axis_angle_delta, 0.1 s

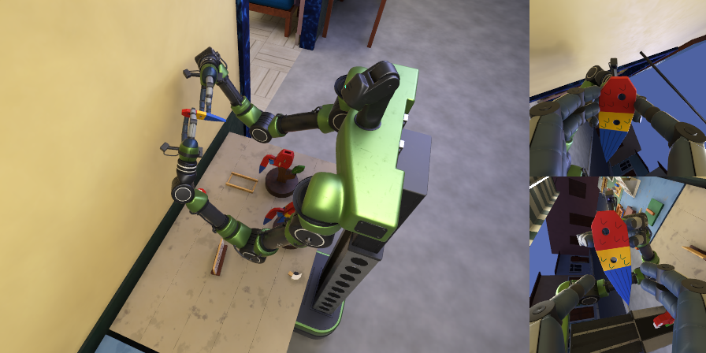R 531 -36 648, -33 88 -35, 37 -22 -90, 56, tips 0 -37 145, 12 36 146, -12 36 146. L 555 26 650, 33 -88 33, -44 17 88, 41, tips 0 29 145, 12 -29 146, -12 -29 147. Base. Camera 92 640 1366, 18 -55 -82, -94 -35 2

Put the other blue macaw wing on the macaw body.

right position: 1.0 -2.7 1.0; gripper: 5.7; thumb: 0.0 0.0 0.0; index: 0.0 0.0 0.0; middle: 0.0 0.1 0.0
left position: 0.0 0.0 0.0; gripper: 2.6; thumb: 0.0 -1.1 -0.3; index: 0.0 1.0 -0.2; middle: 0.0 1.0 -0.2
base: 0.0 0.0 0.0
